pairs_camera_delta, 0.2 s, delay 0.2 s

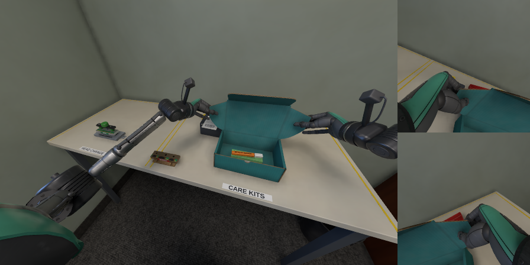R 373 -36 493, -59 4 80, 70 -46 54, 0, tips 15 37 123, 20 49 124, 3 51 126, -12 56 121, -27 49 110. L 72 -90 576, 88 29 37, 13 60 -79, 0, tips 14 -40 124, 17 -52 125, 4 -54 125, -12 -59 121, -28 -50 109. Base. Head 19 30. Camera 1288, -5 -79 -62

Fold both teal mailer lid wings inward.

R: position x=-6 y=+7 z=-8 rotation rx=-0.6 ry=+10.8 rz=+7.8 thumb thumb_x=+3 thumb_y=+24 thumb_z=-10 index index_x=+0 index_y=-10 index_z=-4 middle middle_x=+1 middle_y=-10 middle_z=-5 ring ring_x=+0 ring_y=-3 ring_z=-1 little little_x=+0 little_y=-1 little_z=+0 | L: position x=-1 y=+10 z=-8 rotation rx=-0.6 ry=-11.5 rz=-9.0 thumb thumb_x=+5 thumb_y=-26 thumb_z=-12 index index_x=+3 index_y=+16 index_z=-7 middle middle_x=+1 middle_y=+9 middle_z=-4 ring ring_x=+0 ring_y=+2 ring_z=-1 little little_x=+0 little_y=+0 little_z=+0 | base forward=+0 left=+0 turn_left=+0.0
